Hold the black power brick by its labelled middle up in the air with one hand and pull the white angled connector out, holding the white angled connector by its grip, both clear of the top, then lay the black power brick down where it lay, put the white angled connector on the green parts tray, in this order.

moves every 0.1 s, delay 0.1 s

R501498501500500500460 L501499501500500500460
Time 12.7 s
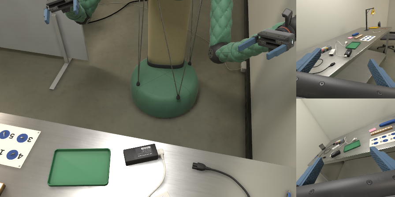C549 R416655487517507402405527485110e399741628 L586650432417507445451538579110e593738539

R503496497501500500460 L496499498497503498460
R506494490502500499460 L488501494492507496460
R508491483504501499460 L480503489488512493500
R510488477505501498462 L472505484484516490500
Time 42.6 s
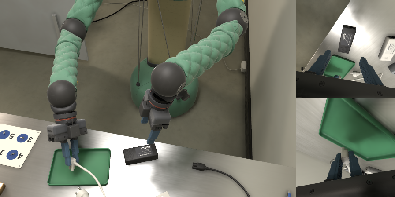C549 R442701356513572432568544559017e416689517 L499680372476597492524498403068e579653482

R502509506
R501507504
R501502502
hold
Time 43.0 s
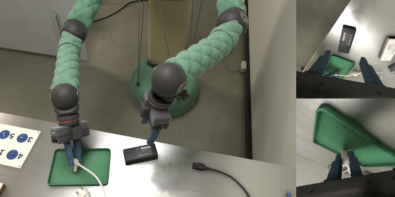C549 R442707358513572432567544560017e416692519 L499680372476597492524498403068e579653482

hold
R501498501500500500523
hold
hold
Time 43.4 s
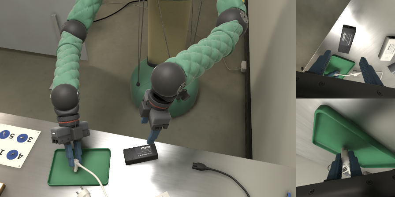C549 R442707358513572432567544560017e416692519 L499680372476597492524498403068e579653482

hold
hold
hold
hold
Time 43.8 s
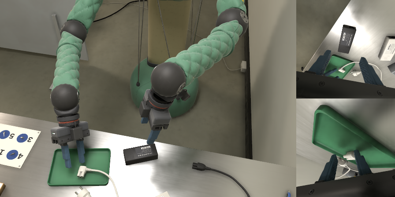C549 R442707358513572432567544560040e416692519 L499680372476597492524498403068e579653482

R500493506
R500488510
R498483514
R498478517500500500530
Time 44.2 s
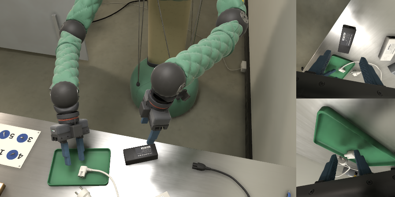C549 R442705360513572432567544560040e414693520 L499680372476597492524498403068e579653482

R498472520
R498467521
R497466520
R498467519
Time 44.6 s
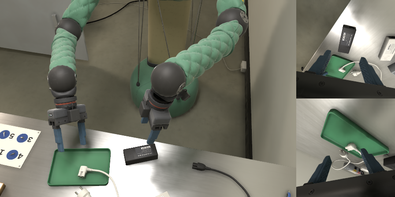C549 R441694368513572432568544559070e408693524 L499680372476597492524498403068e579653482

R498471516
R500477512
R500487507
hold
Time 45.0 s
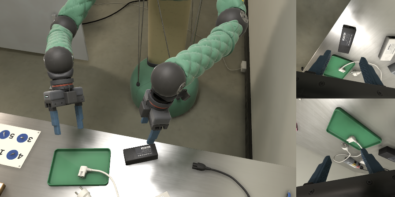C549 R439682375513572432568544559070e403691525 L499680372476597492524498403068e579653482

R501498501
hold
hold
hold
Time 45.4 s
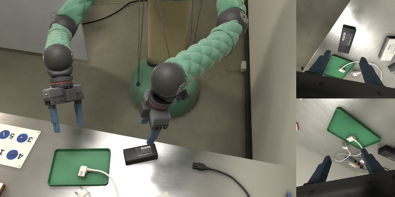C549 R439681375513572432567544560070e403691526 L499680372476597492524498403068e579653482

hold
hold
hold
hold
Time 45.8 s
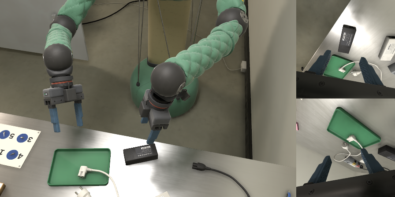C549 R439681375513572432567544560070e403691526 L499680372476597492524498403068e579653482

hold
R501498501
done
